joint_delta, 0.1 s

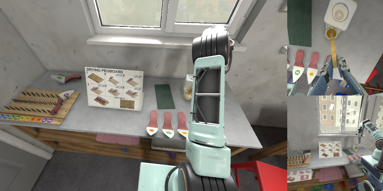R joints 0 54 -31 58 19 77 124, 617 -187 235, -12 -8 -99, 51 -86 0, 13. Torso joints 404. Base. Head 6 49. Camera -2 143 757, 66 7 -75, 10 -99 0

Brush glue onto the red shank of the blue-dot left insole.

R500498500497500504500496 B500500500 E499500
